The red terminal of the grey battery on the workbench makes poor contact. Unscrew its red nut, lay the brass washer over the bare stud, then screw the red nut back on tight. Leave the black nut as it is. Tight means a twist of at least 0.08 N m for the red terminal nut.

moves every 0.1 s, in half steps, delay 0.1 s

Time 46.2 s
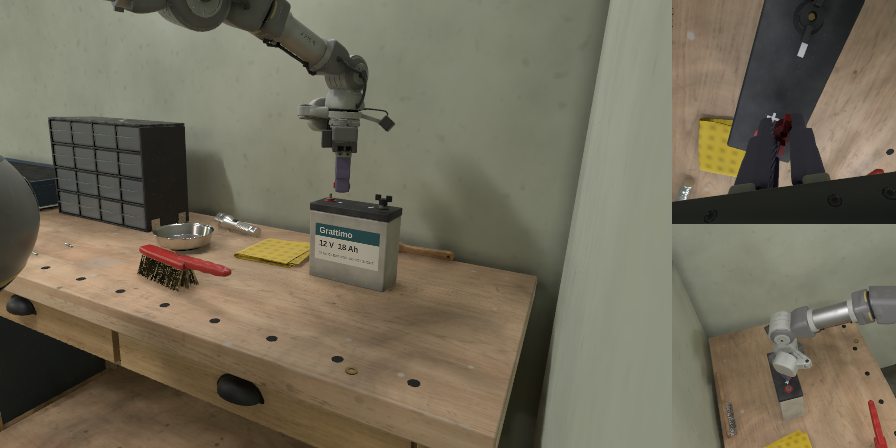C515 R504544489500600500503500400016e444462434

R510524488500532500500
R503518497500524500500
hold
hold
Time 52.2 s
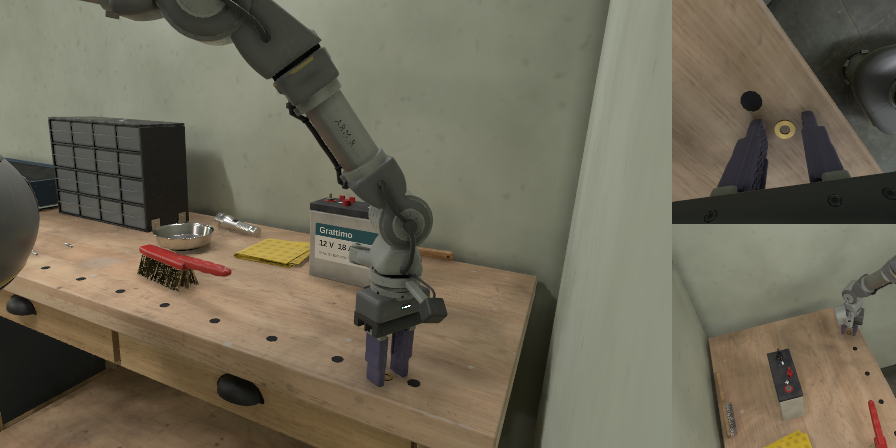C515 R520593394500600500418500443034e463472385

R498502499500500500500
hold
hold
hold
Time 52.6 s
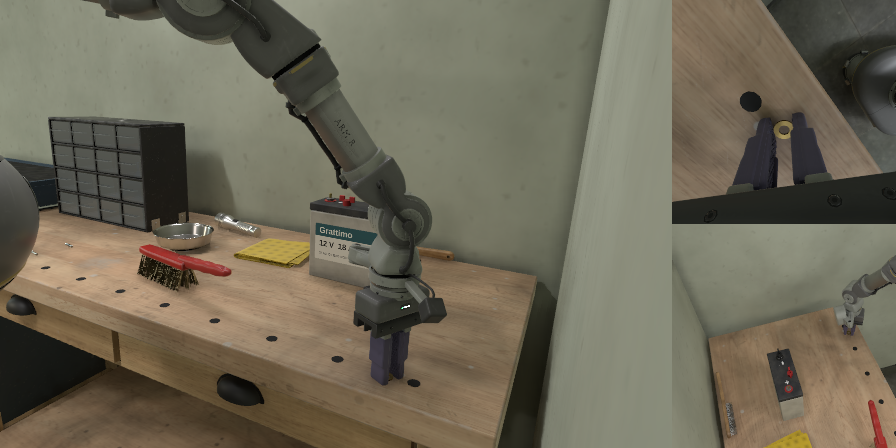C515 R520593394500600500418500443018e463472385

R500496500
R500486500
R500474500
R499468502
R500472500
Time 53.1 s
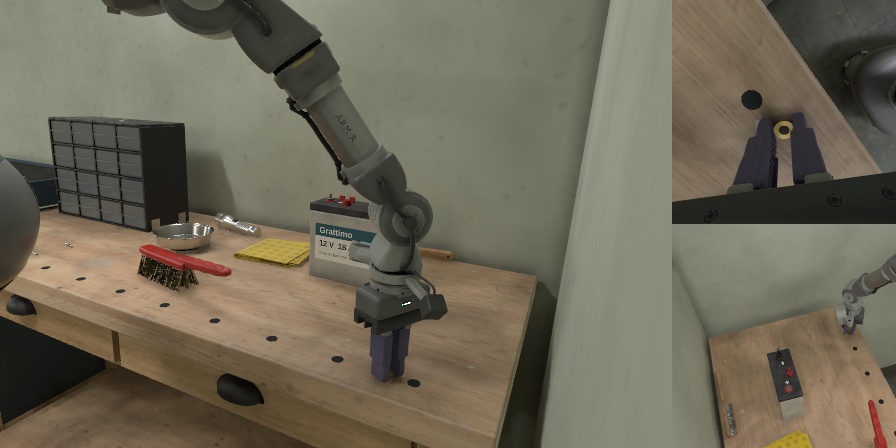C515 R520591394500600500418500443018e463470385

hold
hold
hold
hold
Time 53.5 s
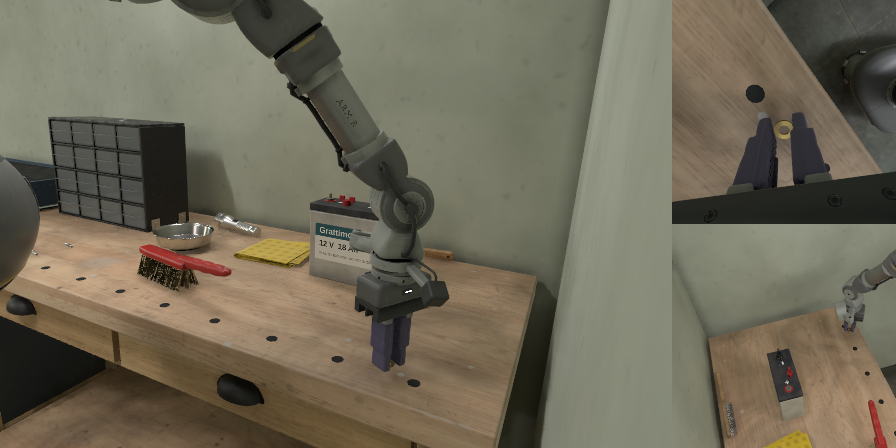C515 R520588394500600500418500443018e464467385

hold
R497476500e501474508
R497450500
R499416504
R496400507
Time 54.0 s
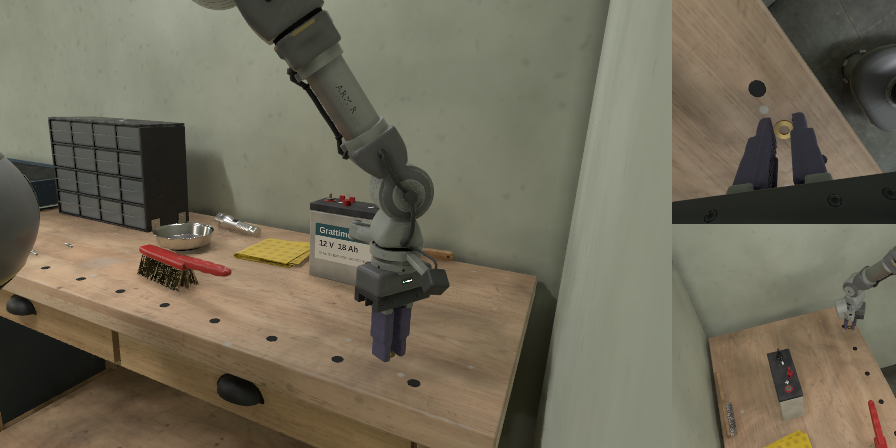C515 R520582394500600500418501443018e463462386

R492394530
R486398556
R480418588
R477434607
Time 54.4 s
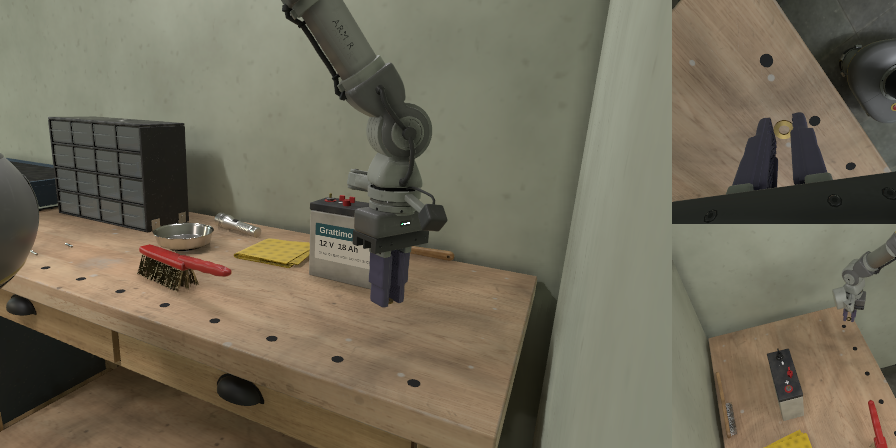C515 R518564401501600500418501443018e461446389

R475448615
R473450617
R473452617
R472452616500498500500
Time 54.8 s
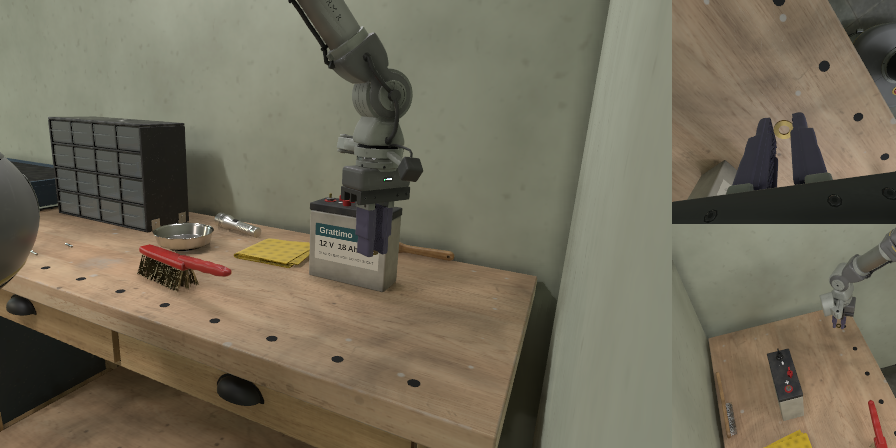C515 R514554421500600500418500443018e457437401

R473452617
R473452617
R473452617
R473454617
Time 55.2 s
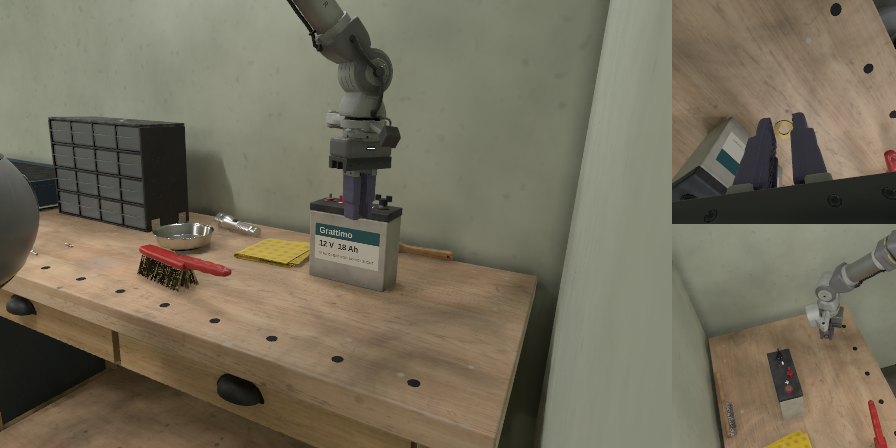C515 R510546440500600500418500442018e451433412

R473460617500498500500
R474470620
R474482623
R472490624
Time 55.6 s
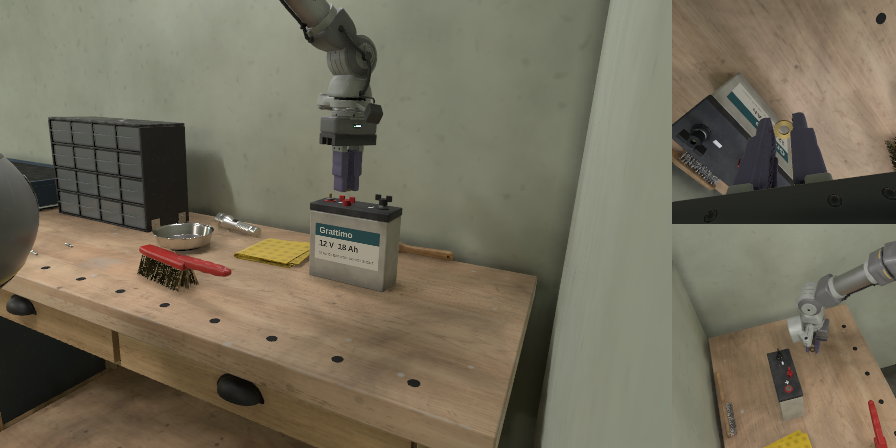C515 R504538465500600499419500441018e446434423

R472498621502498501500
R472502616
R476510601
R482518582501498498500
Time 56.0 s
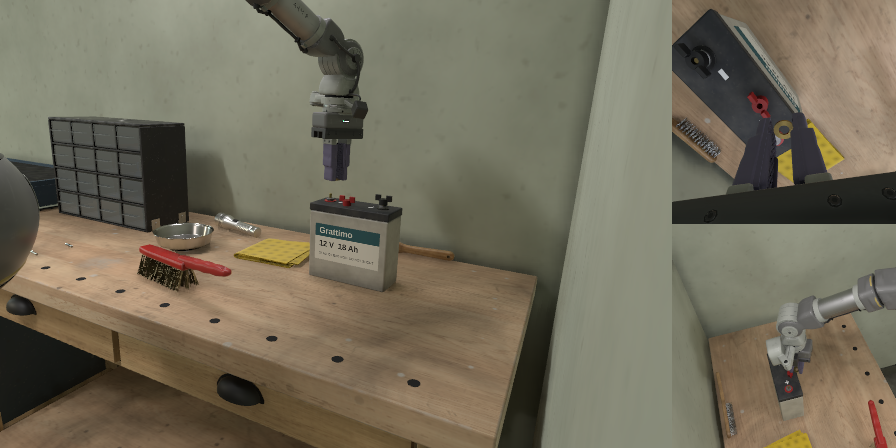C515 R499538487499600499419499441018e441445434

R488528551
R495534525
R499526507
hold
